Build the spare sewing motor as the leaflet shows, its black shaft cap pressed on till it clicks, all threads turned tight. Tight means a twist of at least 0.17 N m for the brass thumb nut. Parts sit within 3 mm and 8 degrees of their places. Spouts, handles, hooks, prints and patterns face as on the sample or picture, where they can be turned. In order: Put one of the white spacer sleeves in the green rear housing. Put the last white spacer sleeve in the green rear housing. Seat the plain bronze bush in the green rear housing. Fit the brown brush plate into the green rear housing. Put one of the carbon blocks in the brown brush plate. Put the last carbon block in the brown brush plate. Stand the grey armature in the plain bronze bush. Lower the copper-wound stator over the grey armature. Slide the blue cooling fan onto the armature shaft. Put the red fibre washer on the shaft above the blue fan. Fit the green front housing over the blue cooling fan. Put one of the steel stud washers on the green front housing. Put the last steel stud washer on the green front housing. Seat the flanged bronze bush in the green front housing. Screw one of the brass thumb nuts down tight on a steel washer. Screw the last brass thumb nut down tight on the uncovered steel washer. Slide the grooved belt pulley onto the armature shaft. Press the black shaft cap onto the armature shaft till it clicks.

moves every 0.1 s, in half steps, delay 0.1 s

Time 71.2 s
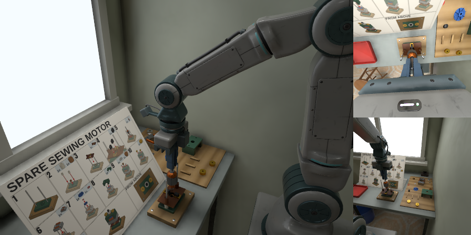C529 R497617384500600500546500589007e566511357

R500518500
R500512500
R500510500
R500506500
hold
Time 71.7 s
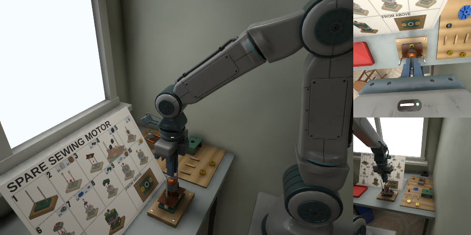C529 R497622384500600500546500589007e564512357

hold
R500508500
R500516500
R500520500
R500516500
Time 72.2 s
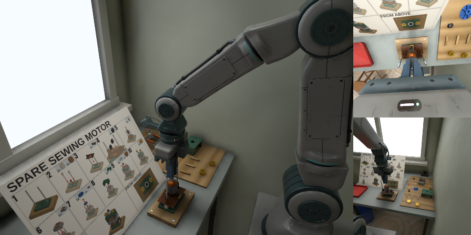C529 R497623384500600500546500589007e563512358

R500518500
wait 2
R500510500
R501502502500500500510
R501502502500500500507
R502500499
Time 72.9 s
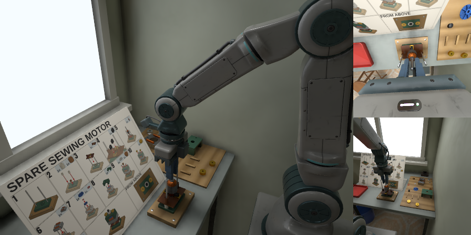C529 R497623384500600500546500589014e563512358

hold
R500498500
hold
hold
hold
R500480500
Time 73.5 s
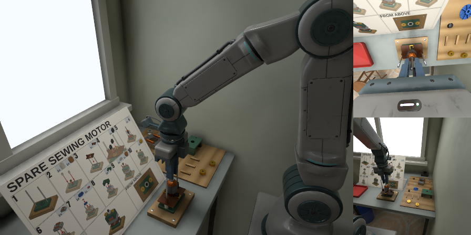C529 R497623384500600500546500589014e563512358

R498458501
R498432510500494500500
R494424522500488500540
R486460554500472500540
R479508583499458498540
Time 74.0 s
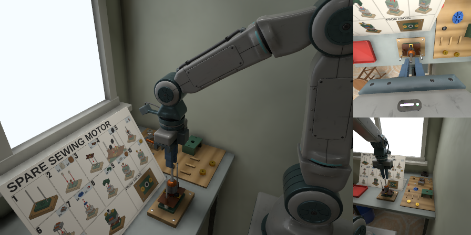C529 R496610387499600500541500591041e568511357

R472540601499450498540
R471544604500448500530
R475542603501448502500
R475544603501448502500
R472544601501448502500
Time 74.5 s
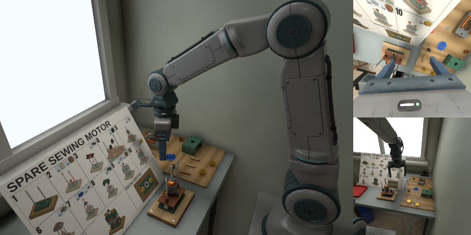C529 R490618410500600499502501600096e553515367

R472542601503448501500
R472542601502448499500
R475542603500448500500
R475544603501448502500
R475542603501448502500
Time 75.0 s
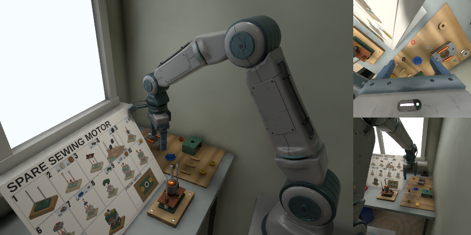C529 R483630439500600499453501588096e538528389

R473542599501448502500
R474540596501450502500
R479534581501458502500
R484524559503468501500
R490512533503482501500
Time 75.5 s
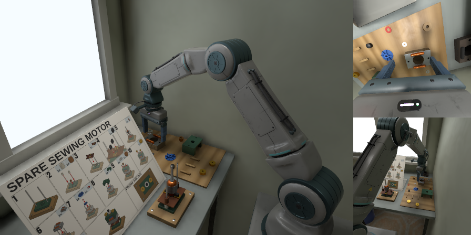C529 R477640463499600499421500562096e532544406

hold
R500500500500500500500
hold
hold
R500512500
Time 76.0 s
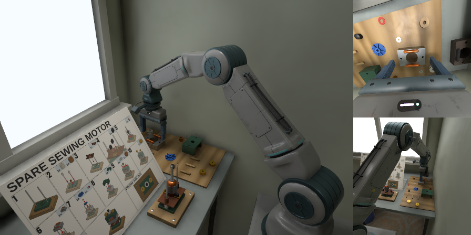C529 R476641465499600500418500558096e532545407

R500522500
R501528502
R501526502
R500526500
R499524498
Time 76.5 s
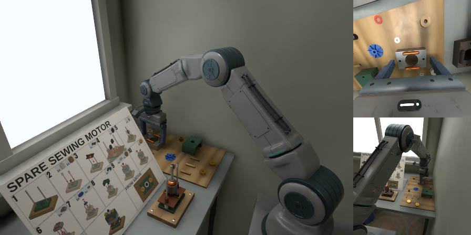C529 R477647465499600500418500558096e531547409

R500514500
hold
hold
R500500500500500500460
R500500500500500500460
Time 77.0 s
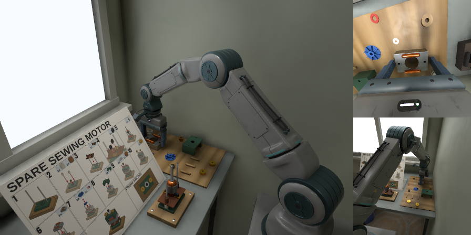C529 R477649465499600500418500558096e530548409

R500500500500500500460
R500500500500500500490
R500500500500500500490
R500500500500500500490
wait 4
R500482500e498492490
R500462496500504500500
R507442471501516502500
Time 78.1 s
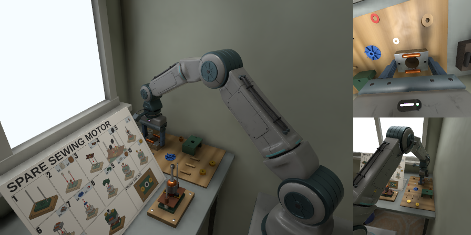C529 R477648465500600499418500558084e530547408

R516434441500530500500
R522442414500542500500
R523452403500548500500
R528454399500550500500
R527446401500550500500
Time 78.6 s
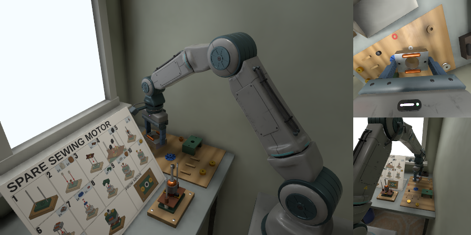C529 R481635447499600500441500581084e536530391

R526440404500548500500
R523436407499546498500
R523434407499546498500
R524434409500546500500
R526434408500546500500
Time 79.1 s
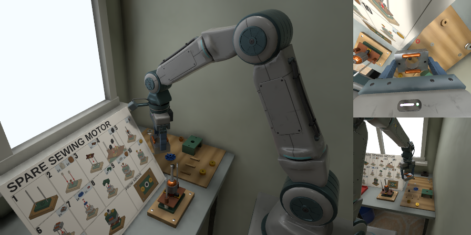C529 R487621423500600500479500598084e548518372

R526434408498546501500
R524442405498548501500
R525450402500550500500
R524464400499550498500
R524476405499548498500
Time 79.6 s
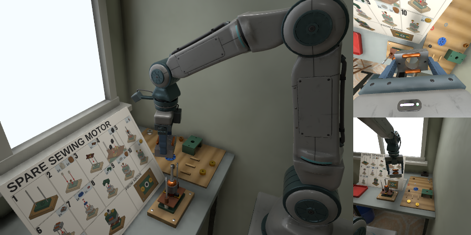C529 R493607399499600500522500598084e565511358

R519486424500538500500
R514492448500526500500
R508496473500514500500
hold
hold
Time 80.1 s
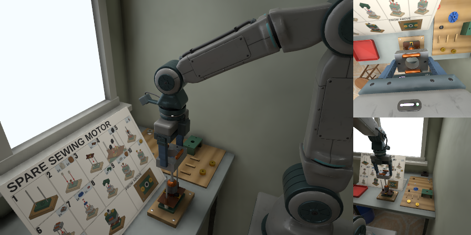C529 R497606384500600500546500589084e572510354

hold
R501512502
R501530502
R500534500
R500524500
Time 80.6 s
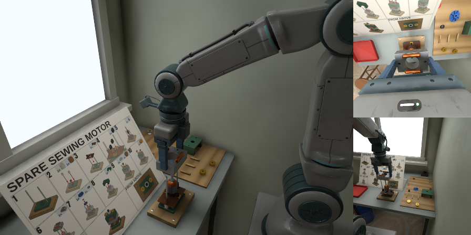C529 R497610384500600500546500589084e570511355

R502516499
R502512499
R500504500
hold
hold
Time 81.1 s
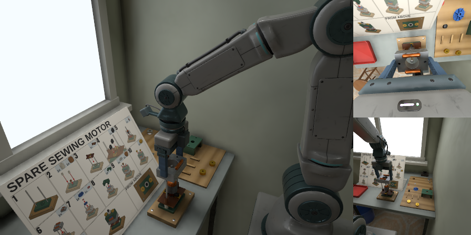C529 R497614384500600500546500589084e568511356

R500512500
R500530500
R500552500
R500562500
R500564500
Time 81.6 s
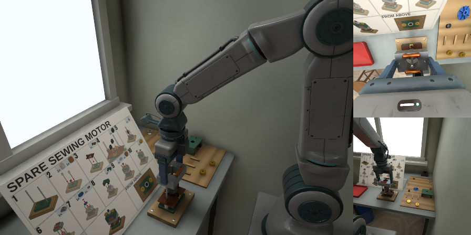C529 R497625384500600500546500589084e562512358

R500552500
R500534500
R500518500
R501506502
hold
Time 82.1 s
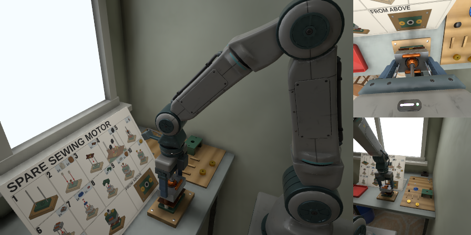C529 R497634384500600500546500589084e556513360

hold
hold
R502502499500500500510
R500502500500500500506
hold
R500500500
